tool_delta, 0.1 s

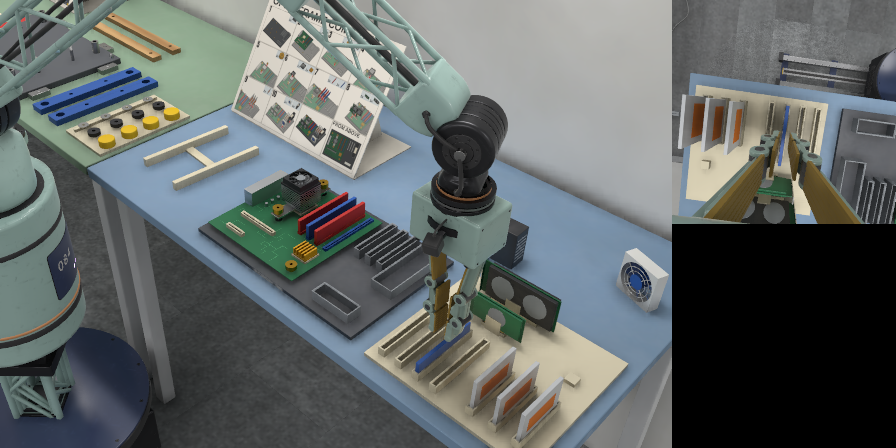R 180 874 886, 0 100 0, -71 0 71, 18. Base. Camera 1744, 0 61 79, 100 -1 0

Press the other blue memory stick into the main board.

R500500500500500500500 B500500500
